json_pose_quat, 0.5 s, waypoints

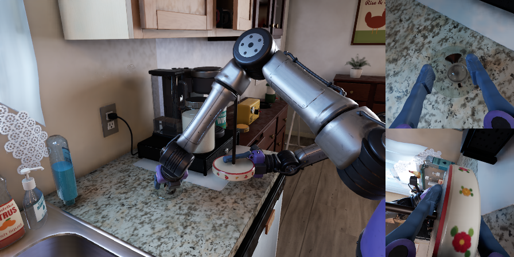R 495 346 78, 21 98 0, 0 0 -100, 26. L 483 556 52, 69 4 -72, 5 -100 0, 52. Camera -247 649 496, 91 -23 -34, -25 -97 -2
{"right": {"position": [0.495, 0.346, 0.078], "rotation": [0.703, -0.704, 0.072, -0.075], "gripper": 0.026}, "left": {"position": [0.483, 0.556, 0.052], "rotation": [0.011, -0.927, -0.024, -0.374], "gripper": 0.052}}

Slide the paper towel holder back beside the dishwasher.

{"right": {"position": [0.494, 0.346, 0.079], "gripper": 0.000}, "left": {"position": [0.457, 0.513, 0.156], "rotation": [-0.019, -0.925, 0.043, -0.378]}}
